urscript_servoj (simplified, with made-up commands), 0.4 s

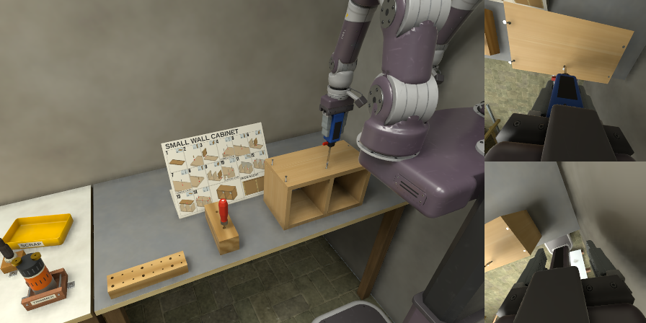R joints 15 7 50 94 0 29 -3, 381 -275 1177, -1 0 -100, -20 -98 0, 80. L joints -17 15 39 106 3 21 13, 362 93 1164, -2 -2 -100, 0 -100 2, 46. Torso joints 987. Base. Camera -353 691 1659, 77 -29 -57, -37 -93 -2
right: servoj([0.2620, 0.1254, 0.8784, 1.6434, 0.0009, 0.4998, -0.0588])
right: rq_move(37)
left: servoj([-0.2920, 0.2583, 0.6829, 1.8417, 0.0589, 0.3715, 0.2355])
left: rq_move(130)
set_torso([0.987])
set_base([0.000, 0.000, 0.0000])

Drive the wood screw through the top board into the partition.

right: servoj([0.2618, 0.1230, 0.8794, 1.6460, 0.0008, 0.4979, -0.0587])
left: servoj([-0.2966, 0.2444, 0.6683, 1.8485, 0.0382, 0.4050, 0.2600])
left: rq_move(156)
set_base([0.000, 0.000, 0.0003])
